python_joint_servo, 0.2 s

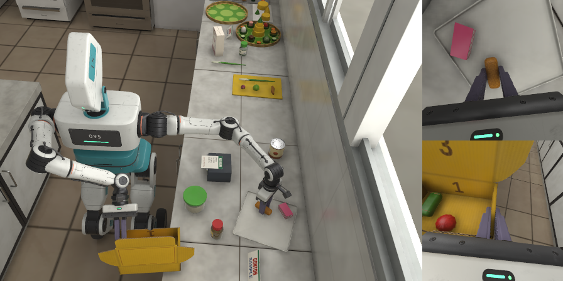R joints 108 -16 -117 95 -129 75 -59, 504 139 66, 80 9 -60, 10 -100 -1, 9. L joints 121 101 -116 68 83 -92 21, 264 725 20, 0 0 -100, 79 -61 0, 31. Torso joints 273. Base. Camera 1195 435 1434, -68 2 -73, -2 100 5
right.servo_j([1.877, -0.280, -2.049, 1.658, -2.246, 1.315, -1.036])
right.gripper.move(0.009)
left.servo_j([2.112, 1.762, -2.021, 1.187, 1.447, -1.606, 0.359])
left.gripper.move(0.031)
torso.move(0.273)
base.move(0.000, 0.000, 0.000)

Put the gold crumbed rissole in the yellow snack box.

right.servo_j([1.878, -0.276, -2.049, 1.664, -2.253, 1.315, -1.027])
right.gripper.move(0.000)
left.servo_j([2.118, 1.757, -1.942, 1.192, 1.416, -1.685, 0.358])
left.gripper.move(0.029)
